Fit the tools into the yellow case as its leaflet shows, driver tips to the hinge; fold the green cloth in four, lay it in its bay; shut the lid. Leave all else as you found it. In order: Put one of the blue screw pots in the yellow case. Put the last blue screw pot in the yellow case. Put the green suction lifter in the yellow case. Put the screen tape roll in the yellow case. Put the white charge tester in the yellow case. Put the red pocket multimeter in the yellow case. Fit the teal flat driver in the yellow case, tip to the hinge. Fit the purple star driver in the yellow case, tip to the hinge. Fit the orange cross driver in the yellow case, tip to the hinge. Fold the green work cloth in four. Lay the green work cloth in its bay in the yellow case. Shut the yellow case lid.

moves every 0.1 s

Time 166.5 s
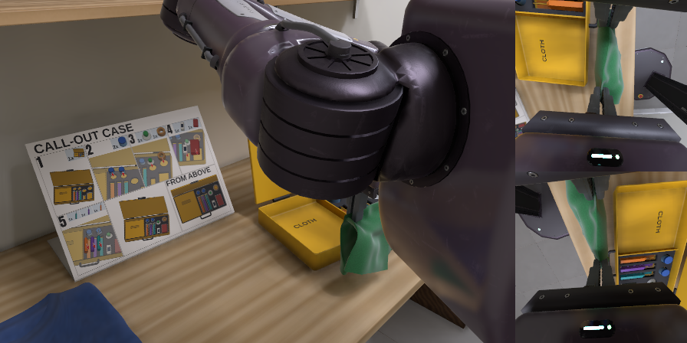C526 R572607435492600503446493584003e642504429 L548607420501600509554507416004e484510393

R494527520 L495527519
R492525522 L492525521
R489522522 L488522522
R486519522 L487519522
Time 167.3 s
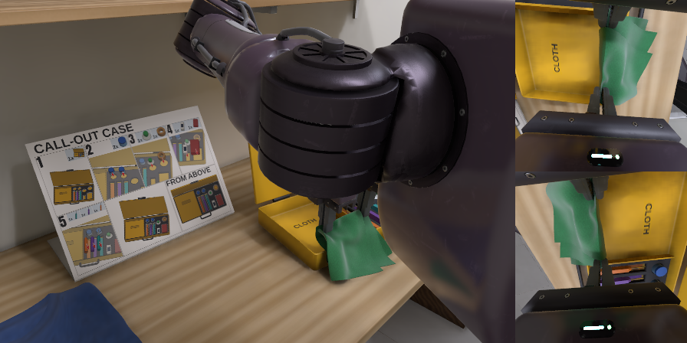C526 R561628457492600503446494584003e625517434 L537628442501600509554507416004e487521396

R483515525 L483515525
R483515525e475524502 L484515525
R483514525 L483514525
R484515525 L483514525
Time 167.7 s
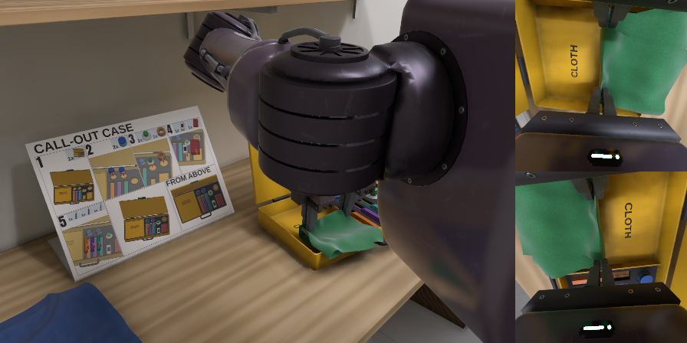C526 R554635469492600502446494584003e614526434 L530636454501600509554507416004e490526398

R483514525 L484514525
R484514525e463529489 L483514525
R486513523 L485513522
R488511518 L487511518
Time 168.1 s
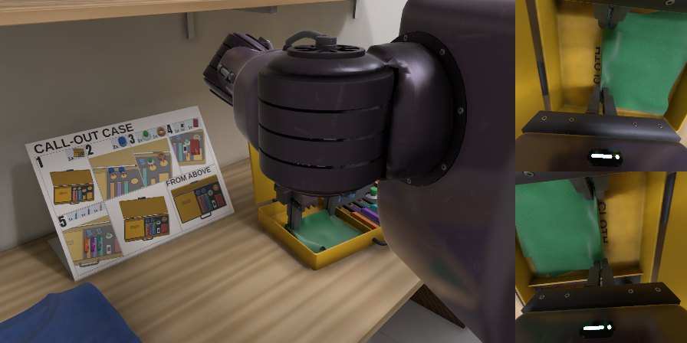C526 R547642479492600502446494584003e598537430 L523642464501600508554507416005e497533399

R492504510 L492506511
L496503504
R501500500
hold
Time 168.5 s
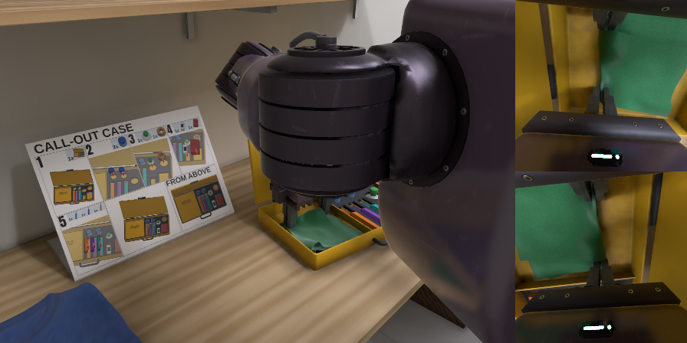C526 R544644483492600503446493584003e592541427 L521643468501600508554506416006e500536400

hold
R501500499
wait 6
L500499499500500500500
hold
L499501499501500500490
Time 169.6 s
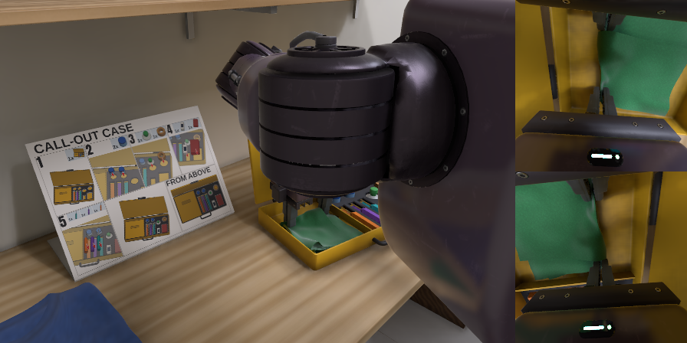C526 R544644484492600503446493584003e592541427 L521643468502600508554506416005e500536400

hold
hold
hold
L500499499500500500500
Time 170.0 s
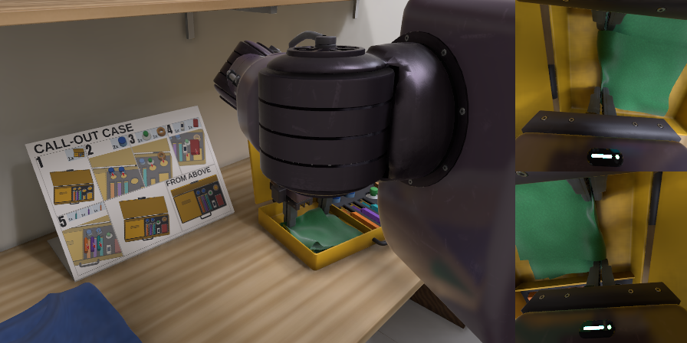C526 R544644484492600503446493584003e592541427 L521643468502600508554506416003e500535400

hold
hold
hold
L500499499500500500500
hold
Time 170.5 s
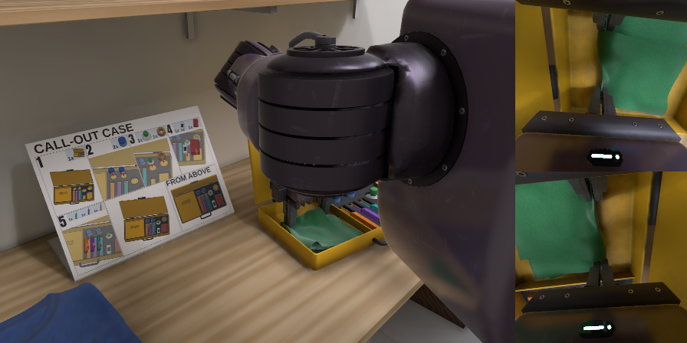C526 R544644484492600503446493584003e592541427 L521642468502600508553505416003e500535400

L500500498
hold
hold
R501499498500500500521 L500500498500500500520
hold
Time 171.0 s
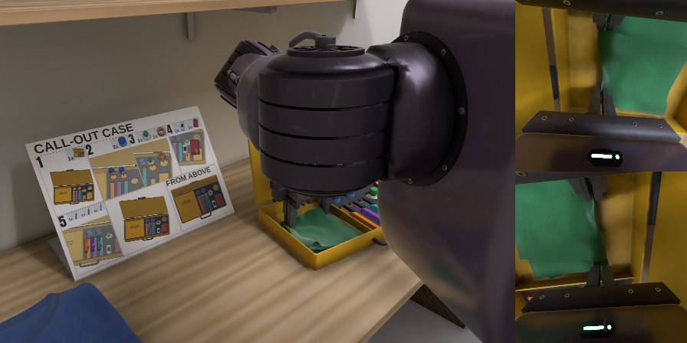C526 R544644484492600503446493584003e592541427 L521642468502600507553505416003e500535400

hold
hold
hold
hold
L500498498
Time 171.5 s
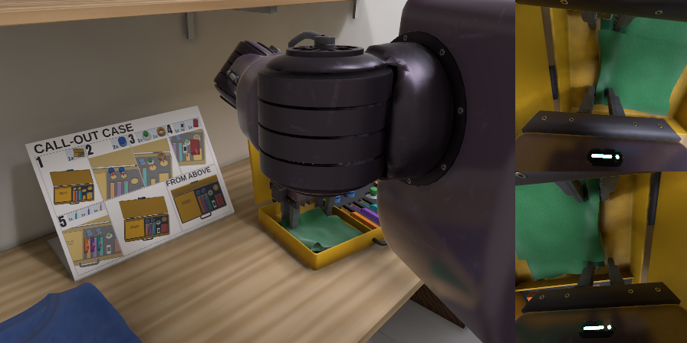C526 R544644484492600503446493584024e592541427 L521643468502600507553505416023e500535400

R501489498 L498491499501499501500
R501477499 L497481500501499502500e496495499
R504466496 L500470496
R507460490 L505463490
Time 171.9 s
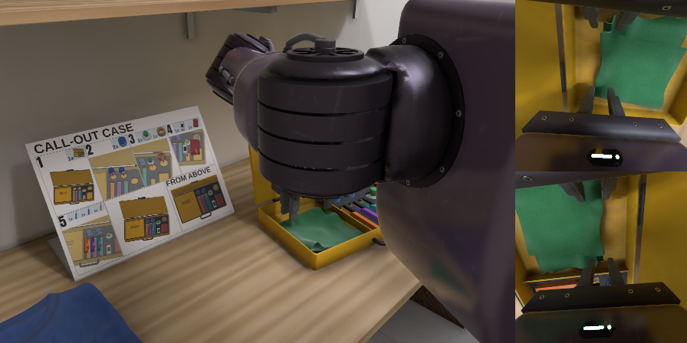C526 R544637484492600503446493584024e597534430 L520637469501600508554507416023e496531399

R508462488 L506463489
R508471486 L507471487500500500500
R505483490500500500500 L504483491
L502494496
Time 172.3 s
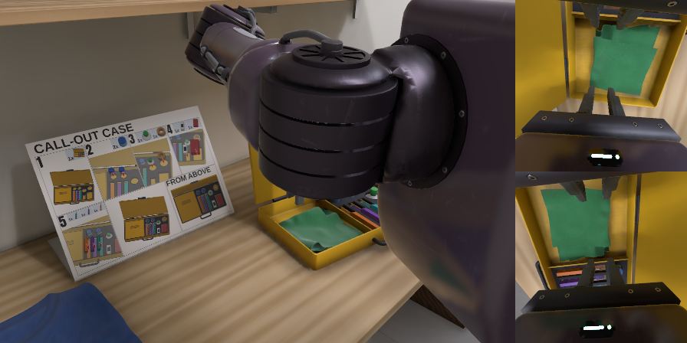C526 R547623479492600503446493584024e607524433 L523623464500600509554507416023e490523398

hold
R500500499 L500500499
R501498499500499500540 L499499498
R503490502503492496540 L492498487
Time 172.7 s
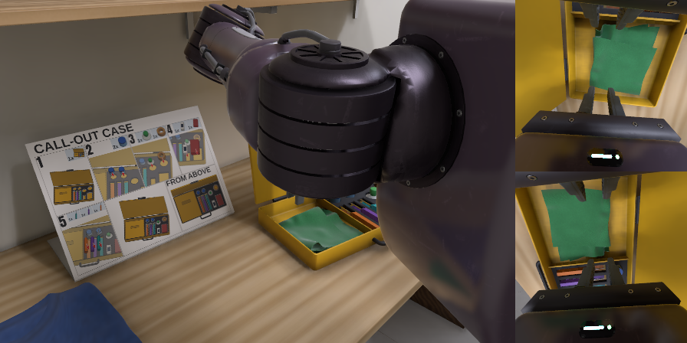C526 R547622479492600503446493584024e607523433 L523623464501600509554507416023e490523398

R505479506507484490540 L482497473499500500500
R504472509510479487540 L472496460498500500500
R504472510511478488540 L466496451498500500500e458489476
R505472510512478489540e491482495 L463495447497500500500
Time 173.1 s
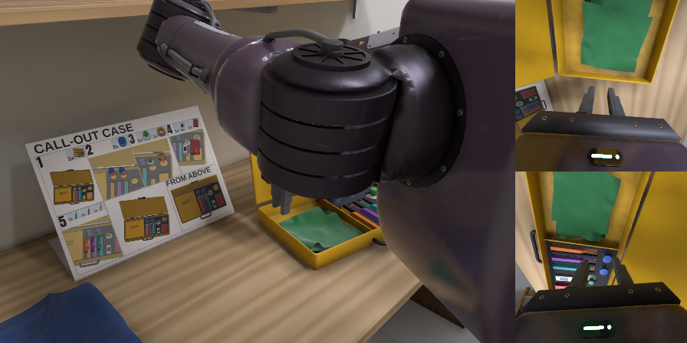C526 R549612484506598516423494563051e601514431 L512621448500600507554506416023e473518389

R505472511513478490540 L464495446497500500500
R505472512513478491534 L465496447497500500500
R505471512514478493500 L465496449497500500500
R504471511515478494500e518487501 L470497455497500500500e474495466
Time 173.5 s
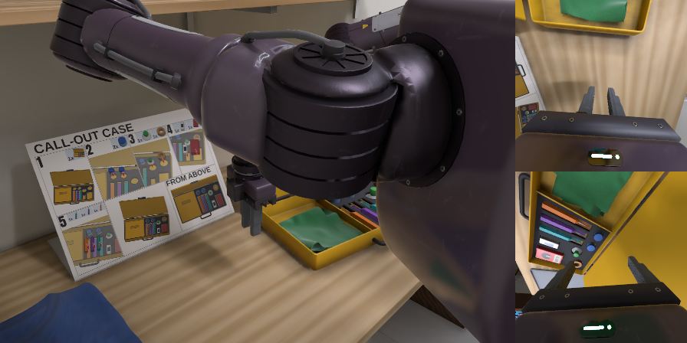C526 R550599489509592539405496532100e603504429 L496619425501600503554502416023e455516371

R503470512515478495500e526494504 L476497463497500501500
R503470512515478497500e531496504 L487497478
R502470512516478499500e532492501 L497499493
R501470512516478500500
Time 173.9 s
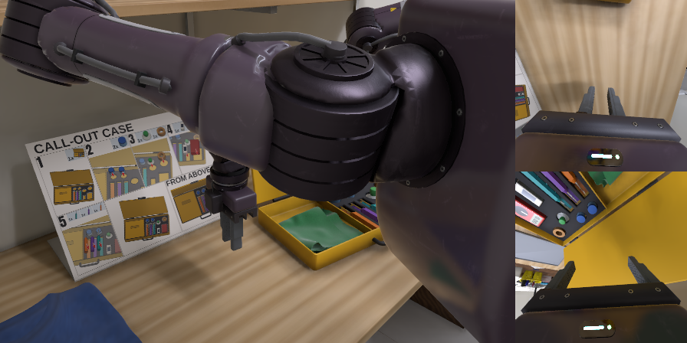C526 R551586495496579561400498497100e617500430 L489619414500600500554500416023e449514362

R500470510516478501500
R500469508516478503500e543497496
R500467507516478504500e550507496
R499467510514479505500e548513495 L501499499
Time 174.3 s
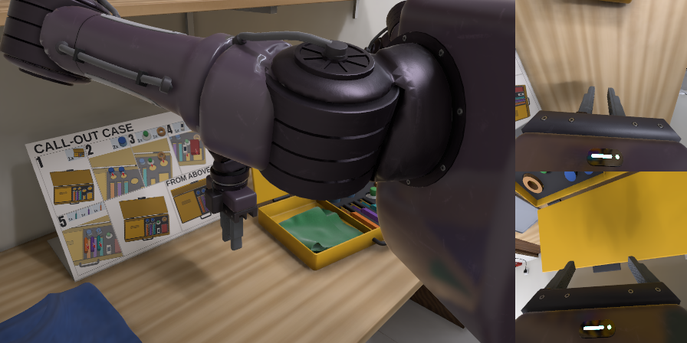C526 R550574499474564572406499467100e637497427 L489619415500600500554500416023e449514362

R498469512513481506500e539516495 L501499499
R495484515509487504500e520518500
R491501516e497517507
R491506511500499501500e490510507
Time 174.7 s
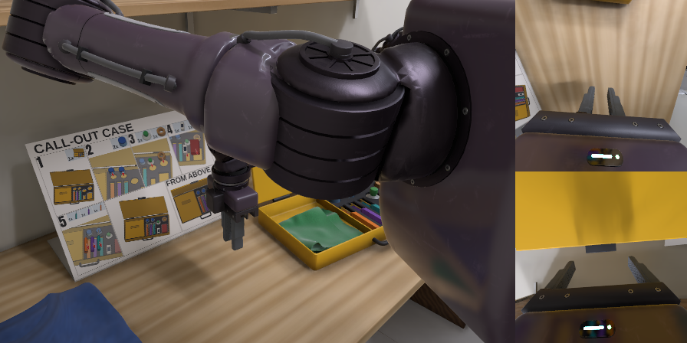C526 R548565506454550573416501446100e646504427 L489619414500600500554500416023e449514362

Re494503503
R500499499
R502498498
hold
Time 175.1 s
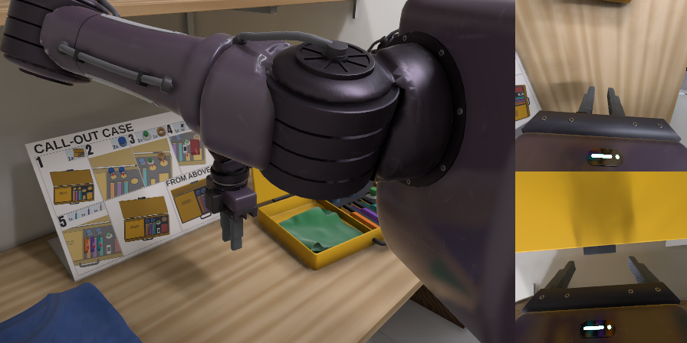C526 R547566507453550573416500446100e645504427 L489619414500600500554500416023e449514362

hold
hold
L500500500
hold
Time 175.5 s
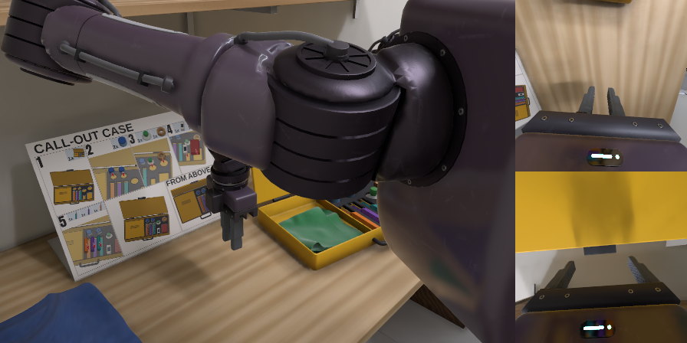C526 R547566507453550573416500446100e645504427 L489619415500600500554500416023e450514362

hold
R497504507 L501499499
R492509515
R489512519
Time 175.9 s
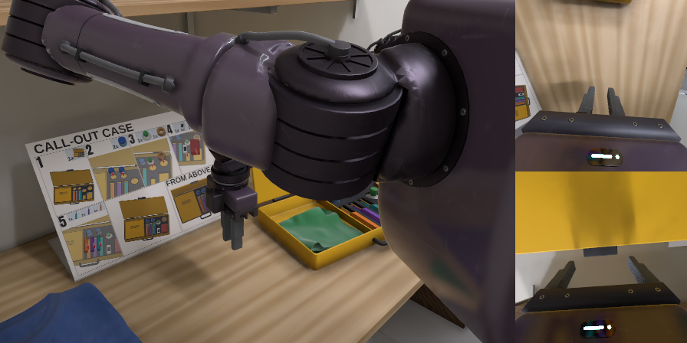C526 R545568511453550573416500446100e642506429 L489619415500600500554500416023e450514362

R488512519
R490510516
R492507512
R496504506
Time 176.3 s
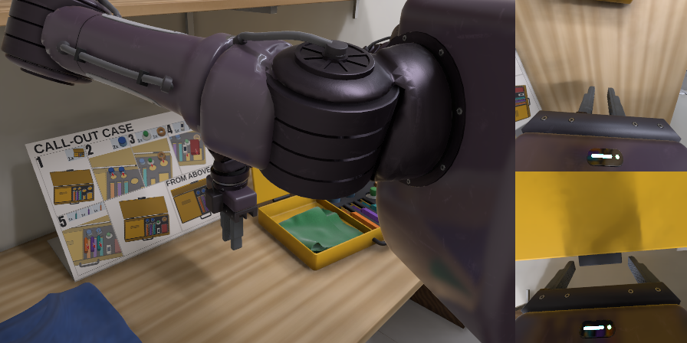C526 R540573518453550573416500446100e634510432 L489619415500600500554500416023e450514362

hold
hold
R501499498501500500477
R501499499
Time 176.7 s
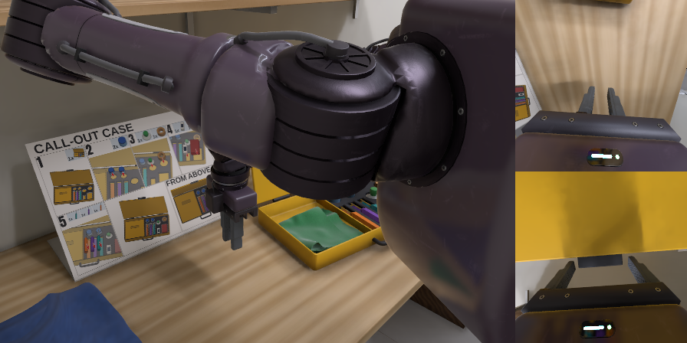C526 R539574519453550573416500446100e634510432 L489619415500600500554500416023e449514362

R501499499500500500500
hold
hold
hold
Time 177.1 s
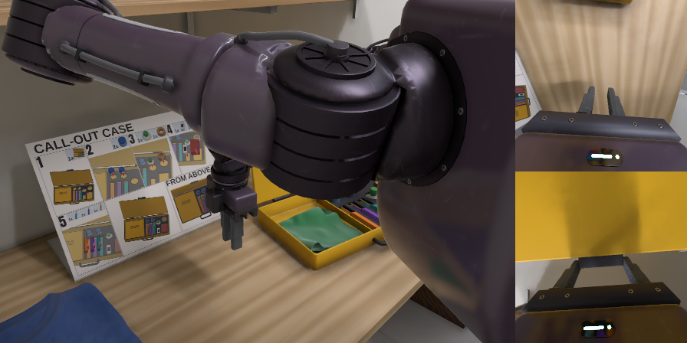C526 R540574519454550573416501446080e634510432 L489619415500600500554500416023e450514362

hold
hold
R505497490498500499500
R511495481496500498500
R517495471494499496500e515488494
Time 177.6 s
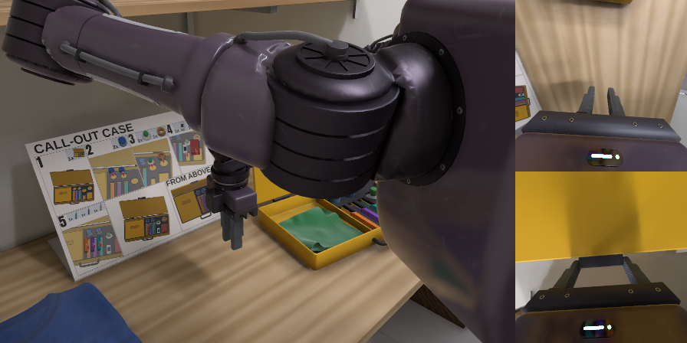C526 R542573516455553572415500447080e637509431 L489619415500600500554500416023e450514362

R521497465492499495500e518484491
R525500459491499494500
R528504455490500493500
R528510454489500493500
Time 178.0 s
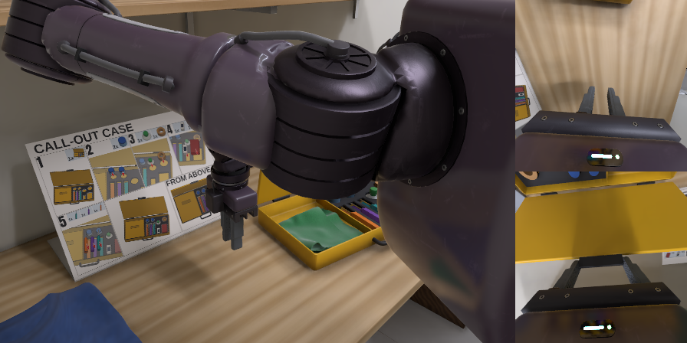C526 R554574496460567563416500446080e648503426 L489619415500600500554500416023e449514362

R528514454489500493500
R528520455489499493500e515497492
R527524456489499492500
R526529459489500492506
